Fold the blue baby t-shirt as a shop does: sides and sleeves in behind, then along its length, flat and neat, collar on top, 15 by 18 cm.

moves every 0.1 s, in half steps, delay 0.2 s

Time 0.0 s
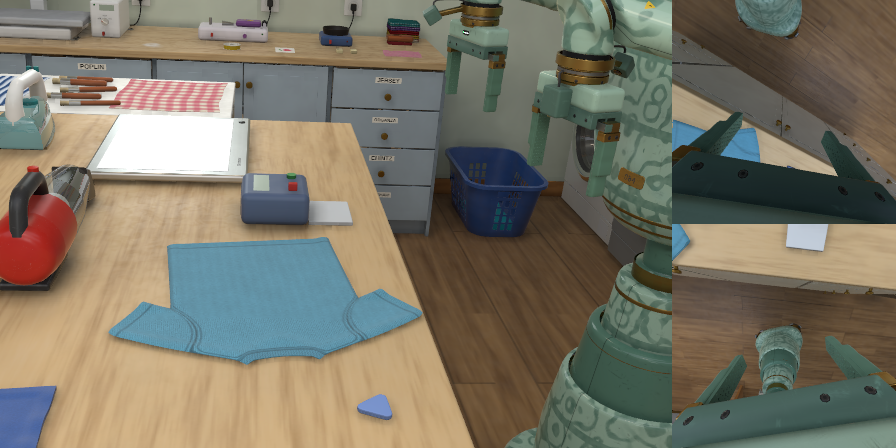C523 R561581578501600501460499592110e558530649 L578582489499600500540500408110e644540461

hold
L502498501 B501501499
B503502498
B505505496
B508508494
R503498499 B511510491
B513512489
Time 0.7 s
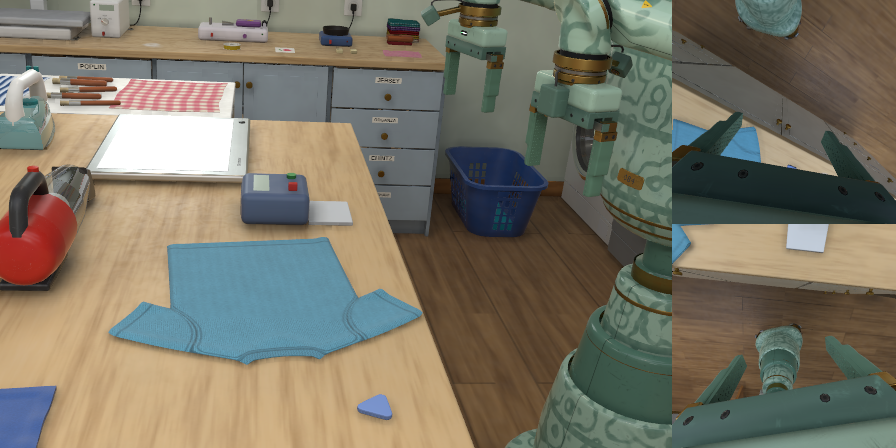C523 R560581576501600501461500592110e557530648 L576582488499600500539500408110e641540459

B516515487
L500500500 B518517485
B521519484
B522520483
B524522481
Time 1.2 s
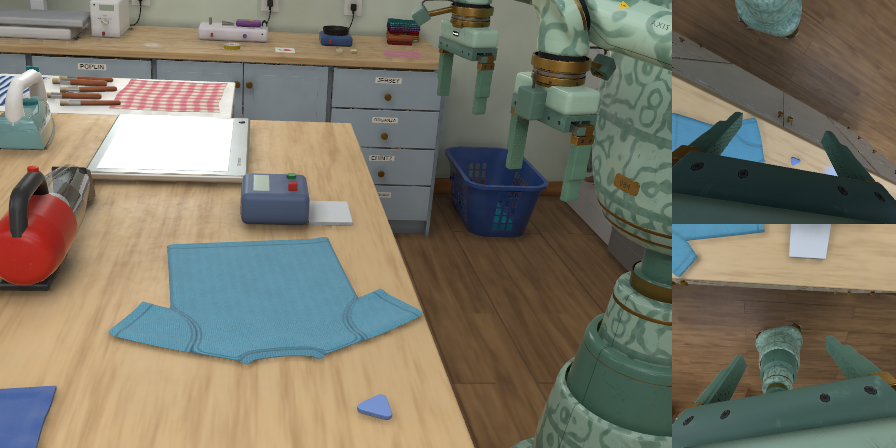C523 R555581571501600501465499594110e556530642 L566582482499600500535500406110e630540450

B526523479
B526524479
B528525478
B528525478
B528525478
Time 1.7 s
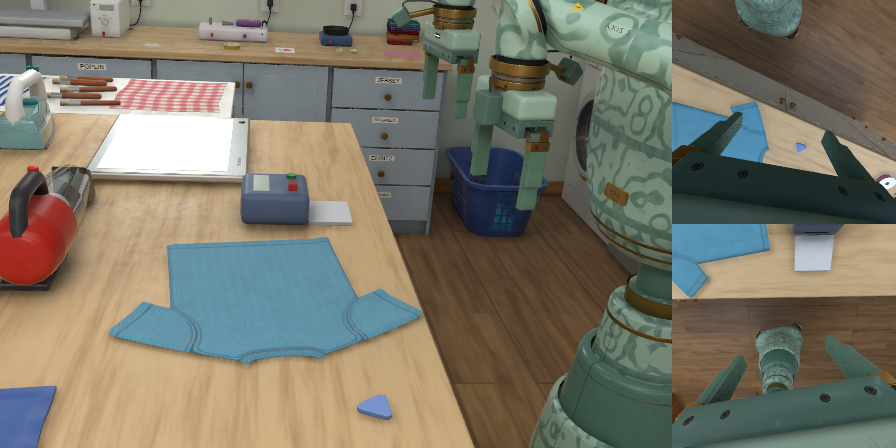C523 R546581563501600501472499596110e552530635 L551582474499600500528500404110e613540437

B528525478
B528525478
B528525478
R500500500 B526524479
B525523480
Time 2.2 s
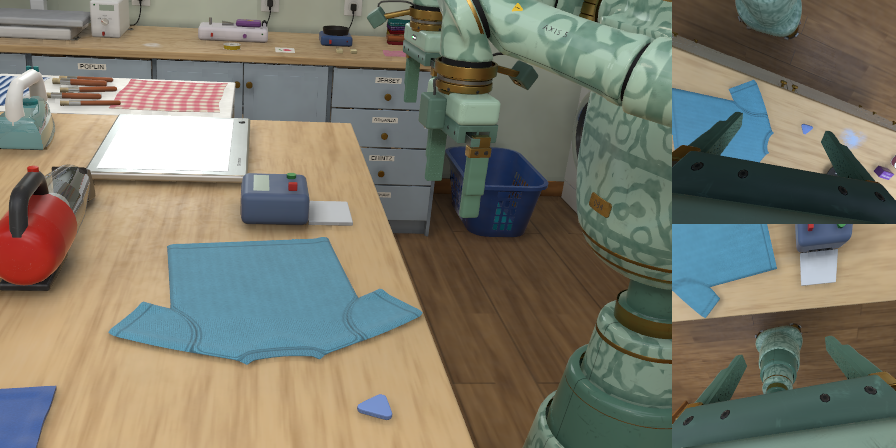C523 R536581556501600501480499598110e548530626 L534582466499600500520500402110e592540424

B523522481
B522520482
B520518484
B518516486
B516514488
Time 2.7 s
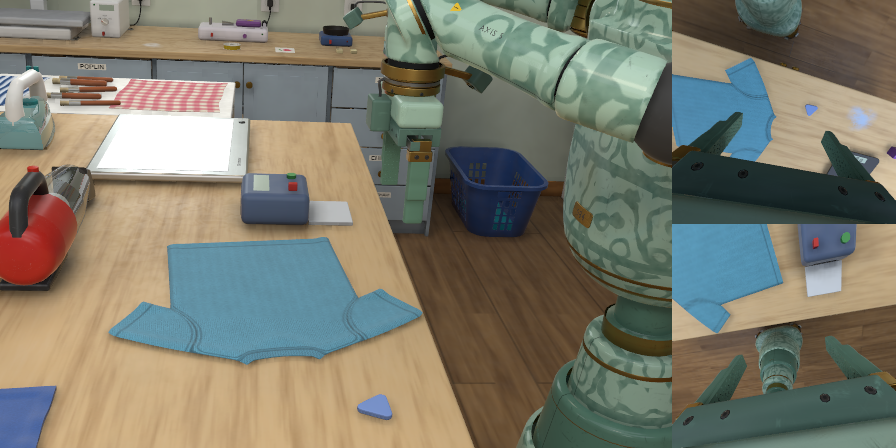C523 R528581550501600501487499599110e544530620 L519582460499600500513500401110e575540415

B513512490
B510510492
B507507494
B505505496
hold
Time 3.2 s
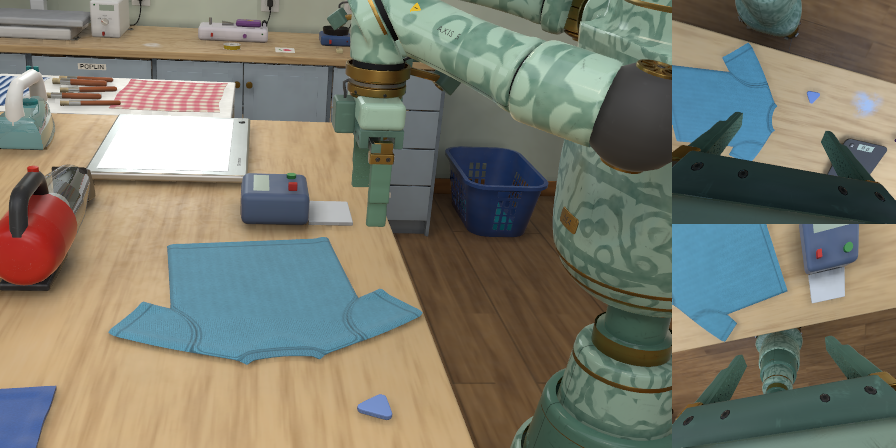C523 R523581547501600501490499599110e542530616 L511582458499600500510500401110e566540411

hold
hold
hold
hold
hold
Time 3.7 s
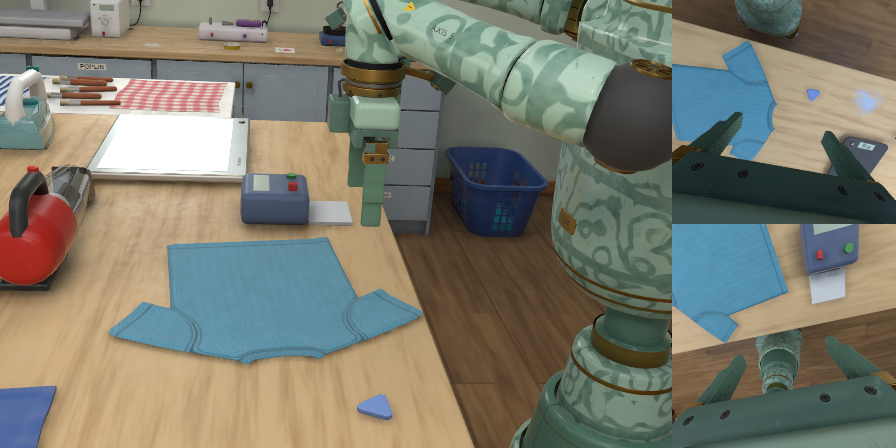C523 R523581547501600501490499600110e542530616 L511582458499600500510500400110e565540410

R500504500 L500504500
R500514500e500502500 L502514500e501496496
R500530500e498510502 L500530500e499500494
R500544500e494522501 L500544498e497514492
R500554500500500498500e492534503 L498554500500500498500e495528493
R500552500e492538503 L500554500e495534493
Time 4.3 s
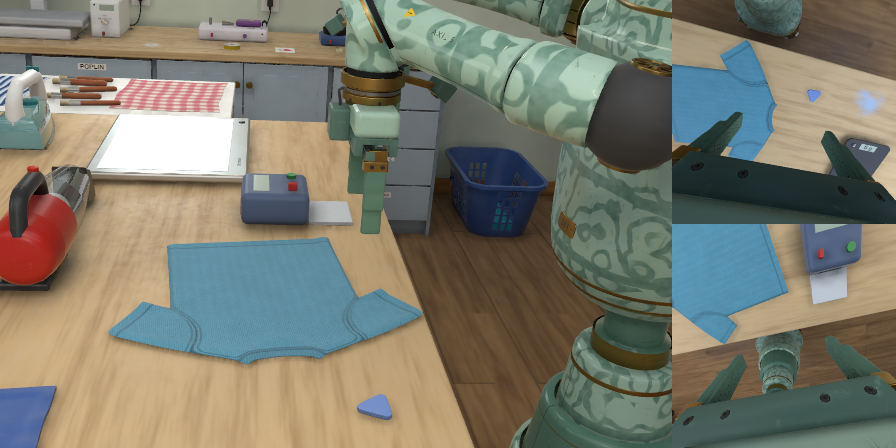C523 R523585547501600501490499600110e541533616 L511587458499600500510500400110e565542409

R500544500e492534503 L500544500e495530493
R502540500e492536503 L502540500e495530493
R502540500e492538503 L502540500e495532493
R500534500e492532503 L500536500e495528493
R502538500e492534503 L502538500e495532491
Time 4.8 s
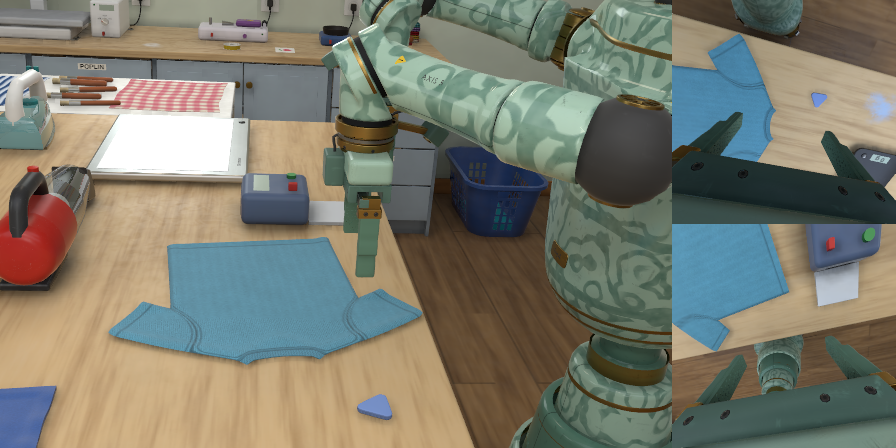C523 R522598547502600501490499600110e539542616 L510600458500600500510500400110e563550408

R502540500e490538503 L502538500e493534491
R502542500e490540503 L502542500e493534491
R502538500e490538503 L502536500e493530491
R502524500500500502500e492526503 L502522500e497520494
Re498508502 L502506500500500502500e498504498
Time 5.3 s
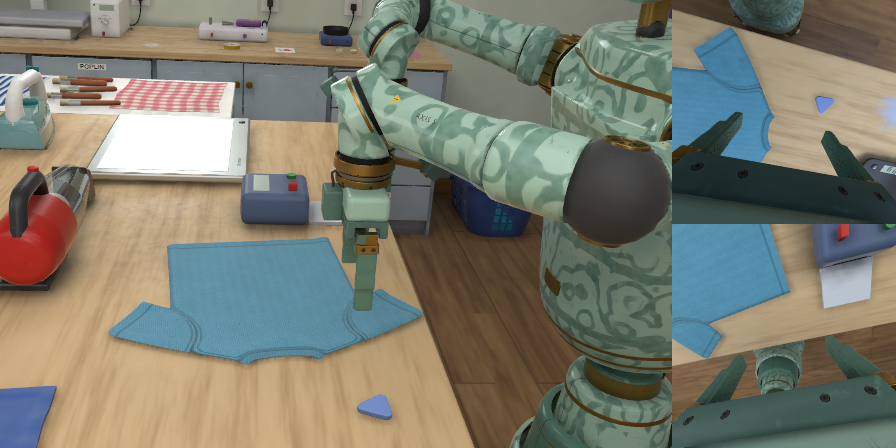C523 R522609547501600501490499600110e536552617 L510610458500600500510500400110e561558406

R504498501
hold
hold
hold
R500502500500502500500 L502500502500502500500
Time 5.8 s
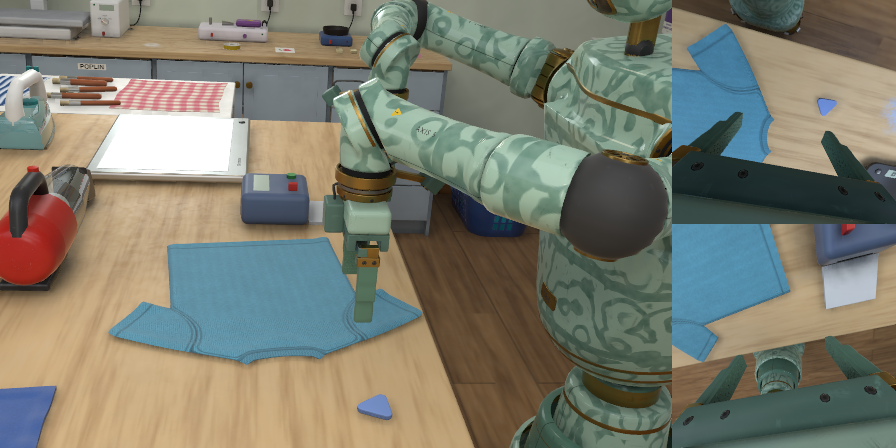C523 R523610547501600501490499600110e536553617 L511612458499600500510500400110e561559405

R498502500500504500496 L505502505500504500496
R496504499500508500500 L507504509500508500500
R494506499500514500493 L507506511500512500496
R492510499500518500500 L508508515500518500500
R488512500500520500500 L512510518500522500495
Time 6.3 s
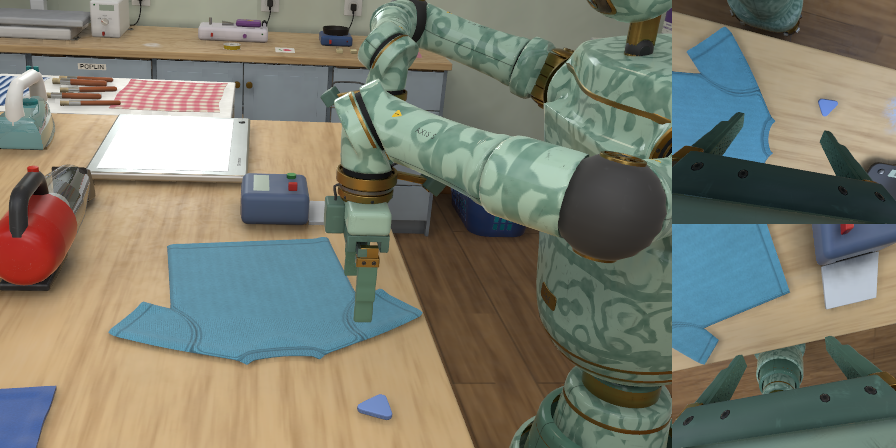C523 R522611547501600501495499600110e535554617 L511613459499600500506500400102e561559406

R486512500500524500500 L513512522500524498500
R486514498500528500488 L515512524500526498494
R484516498500530500500 L517514526500530500500
R484516500500532500494 L516516528502534500493
R482518500500534502500 L518516529502536500500
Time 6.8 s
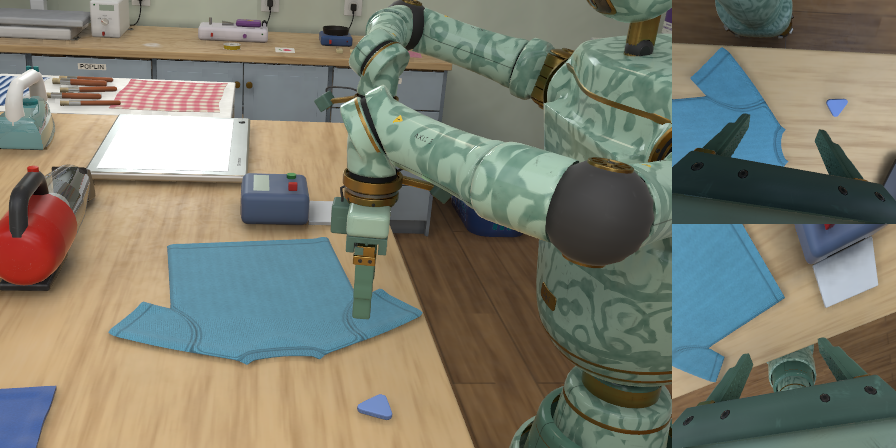C523 R519615547501600501516499599091e534557616 L514616464500600500484500401091e559562407

R480518497500536502493 L518518531500536500493
R480520497500538500500 L518518533500536500500
R480520499498540500492 L520518535500540500493
R480520499498540500500 L520518533500540500500
R480518499500540502493 L522518533500540500493
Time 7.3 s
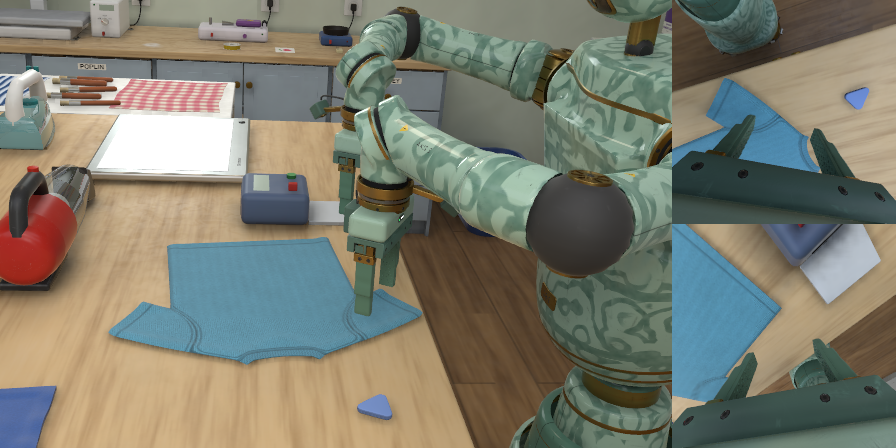C523 R513620546501600501547499588070e533561615 L519620472500600500453500412070e556566410

R480520497500538502500 L522518533500538500500
R480520497500538500494 L520518533500538500493
R478520499500538500500 L520518535502538498500
R480518499500538500494 L520518533502538498494
R482518500500536502500 L518516531500536500500
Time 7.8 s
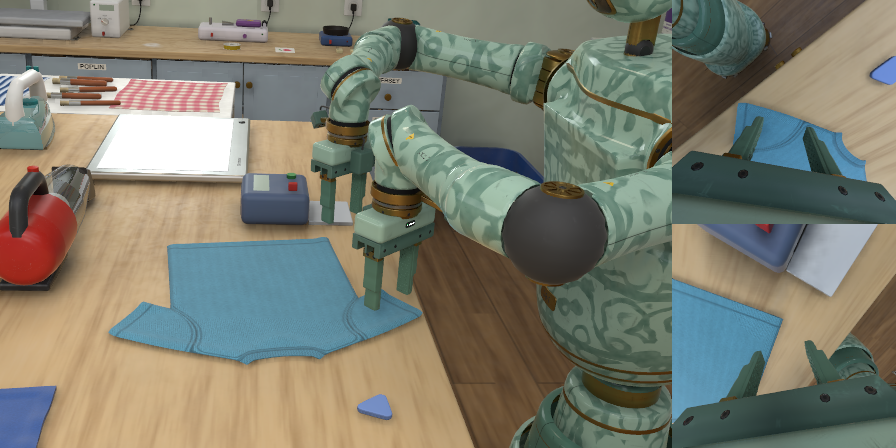C523 R508625546501600500575499566057e532565613 L524625481500600500425500434056e552571415

R482518500500534502495 L518516529500534500495
R482516500500530500500 L516514528500532500500
R486514498500528500495 L515514526500530500496
R488512498500526500500 L513512522500526500500
R488510498500524502500 L512510520502522500500
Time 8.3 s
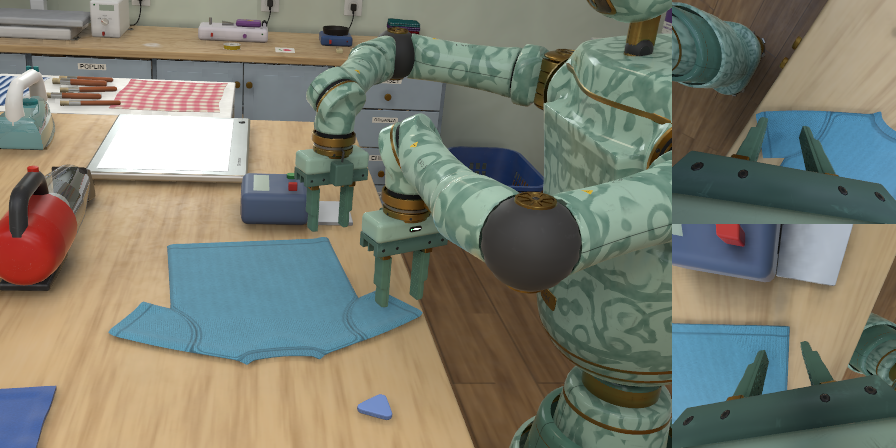C523 R503630546501600500591499540041e531569611 L528630489500600500408500460041e549575420

R490508499500520502500 L510508515502518500500
R492508499500516500497 L508506513500516500497e495516509
R496504499500510500500 L507504509500510500500
R498502500500506500500 L505504507500506500500
R500500500
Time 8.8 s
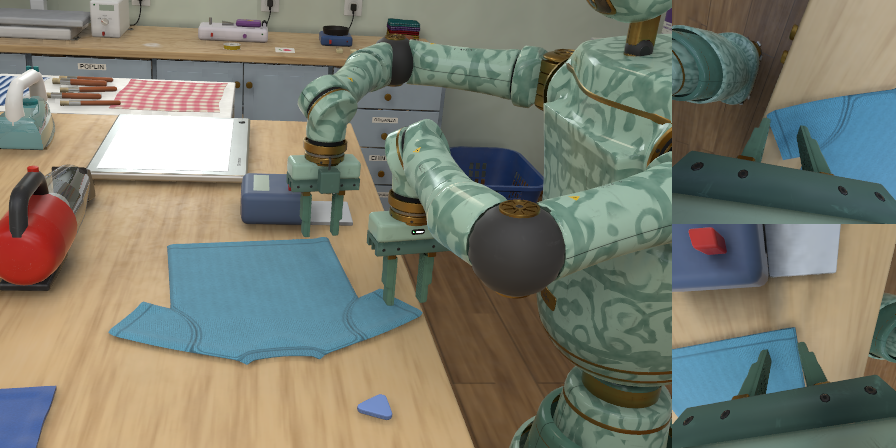C523 R500633545501600500597499523038e530572610 L531632493500600500403500477038e547579422

hold
hold
R502502500 L502502500
R502506502 L502504500
R504512502 L504508501
R506514503 L504510502
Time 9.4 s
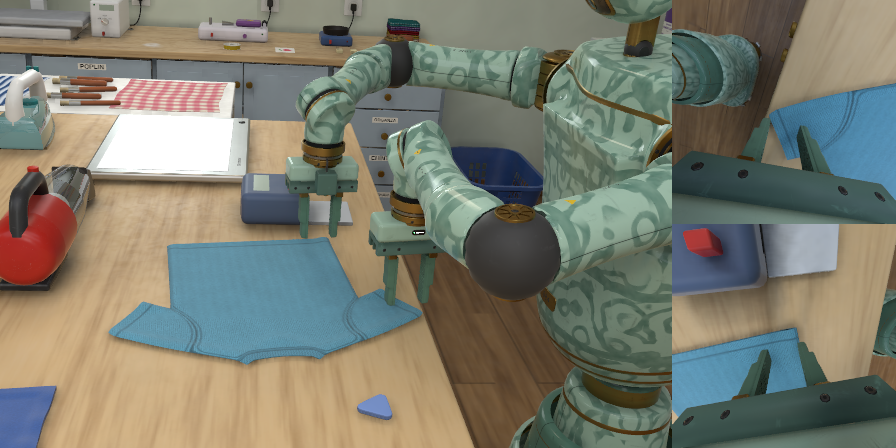C523 R500633545501600500598499521038e530572610 L531633494500600500402500478038e547580423

R506516503 L506512503
R506516503 L504510501
R504514502 L504508501
R504508502 L502506500
hold
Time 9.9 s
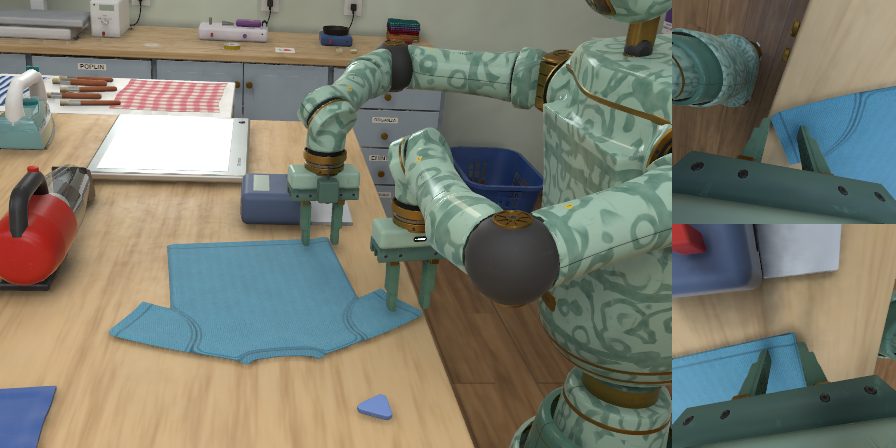C523 R501637546501600500598499521038e531574611 L532636494500600500402500478038e547582423

hold
R502502500
hold
L502500500
R502504500 L502502500
L502506500
R502504500
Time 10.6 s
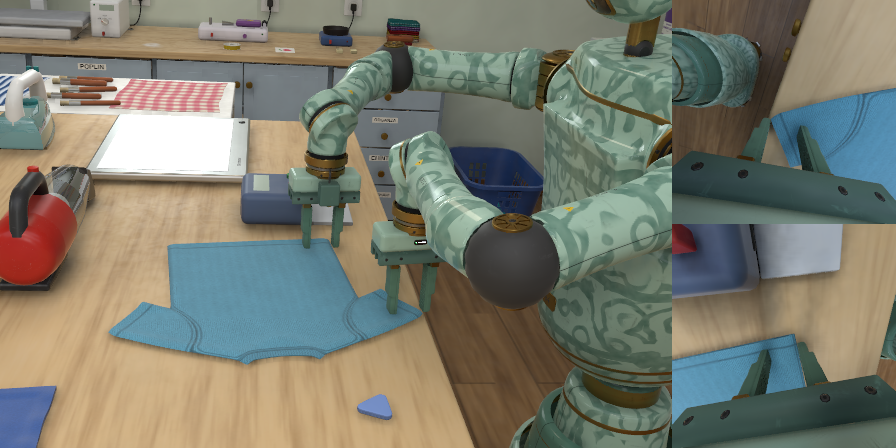C523 R501638546500600500598500521038e531575611 L532637494500600500402500478038e547582423

L500502500
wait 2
R502504500500500500496 L500502500500500500496
hold
R502504500500500498500 L502502500
hold
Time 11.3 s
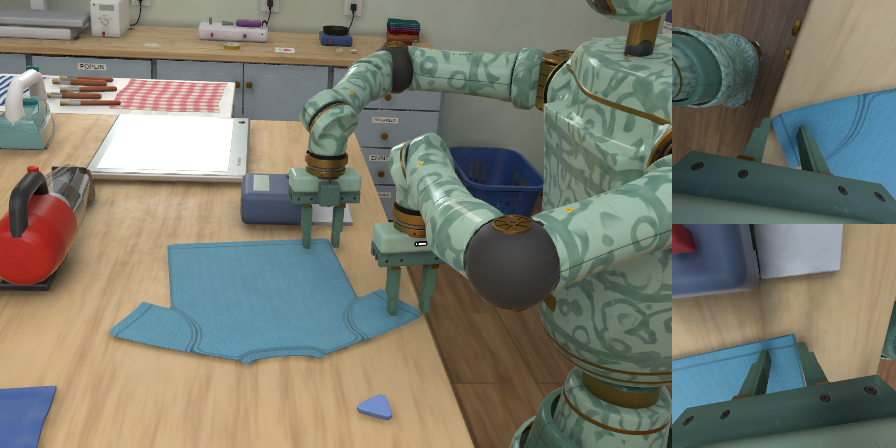C523 R501638546499600500598501521035e531575612 L532637494500600500402500478034e547582423

hold
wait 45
R502504500500500498496 L502502500500500498496
hold
hold
hold
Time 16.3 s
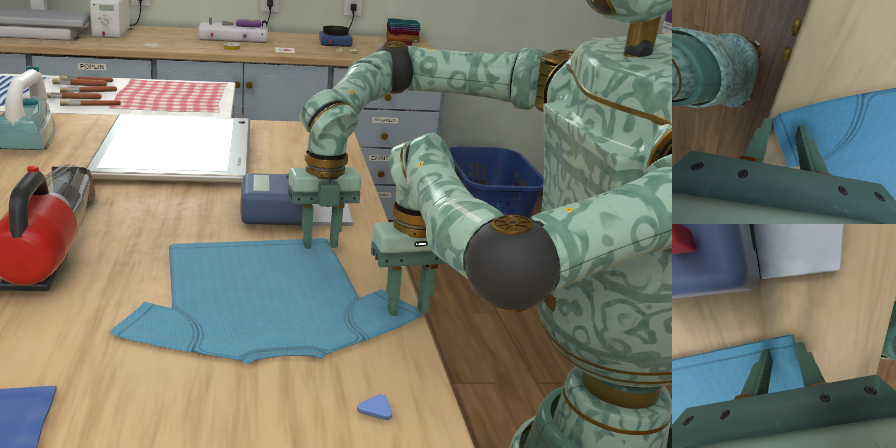C523 R501638546500600500598500521031e531575611 L532637494500600500402500478034e548582423

hold
hold
hold
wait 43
R502506500500500500496 L502502500500502500496
hold
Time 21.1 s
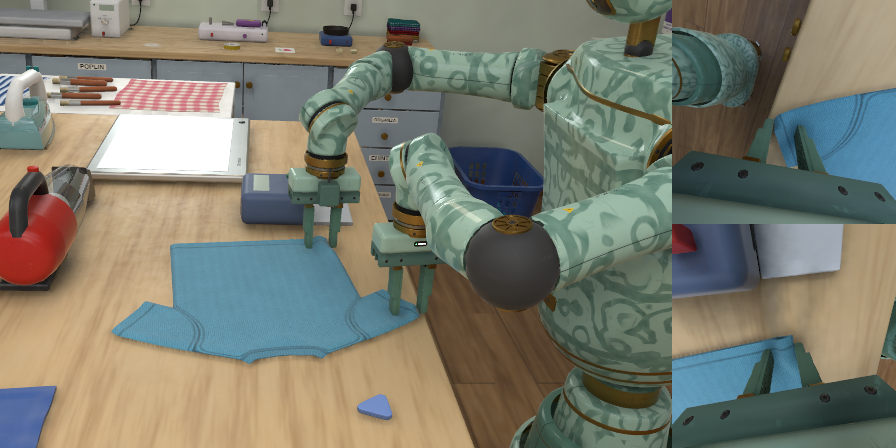C523 R501638546500600500598500521031e531575611 L532637494500600500402500478030e548582423

R504504501500500498497 L502502500500500498496
L502502500500500498497
hold
hold
R502506500500500500497 L502502500500500500497
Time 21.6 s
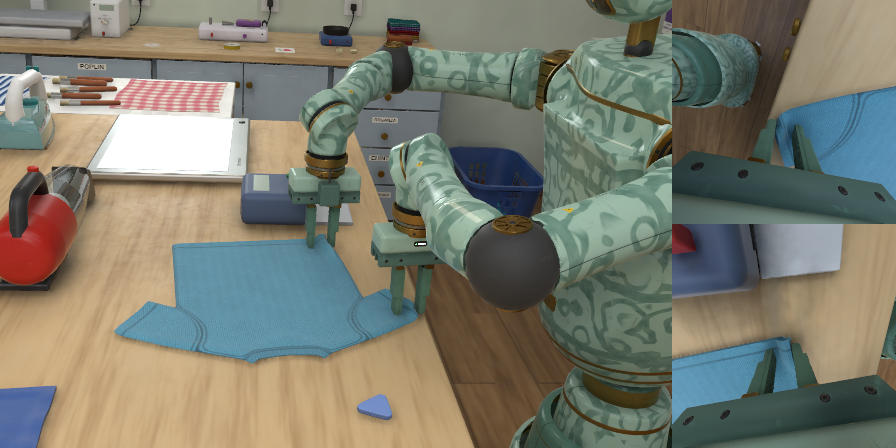C523 R501638546500600500598500521024e531575611 L532637494500600500402500479024e548582423

R502506500500500500508
hold
hold
R502504500500500498496 L500502500500500498497
hold
